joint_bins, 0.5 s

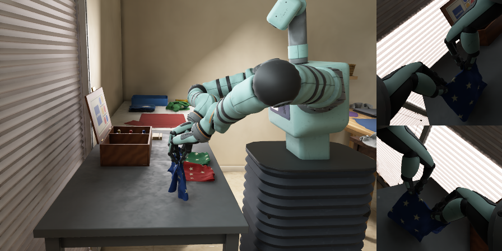R joints 76 33 -72 116 56 -95 121, 463 50 147, 10 22 -97, 97 19 14, 0, tips 13 30 105, 18 41 105, 4 43 104. L joints 92 69 -99 132 42 -60 121, 465 123 148, 10 -23 -97, -97 19 -15, 0, tips 14 -30 105, 19 -42 105, 4 -43 105. Torso joints 217. Base. Camera 520 1014 478, -9 -97 -24, -100 8 3

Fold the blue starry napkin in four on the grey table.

131 148 134 113 132 163 94 0 128 128 128 128 128 128 128 128 128 139 101 132 92 151 137 113 0 128 128 128 128 128 128 128 128 128 128 128 128 128
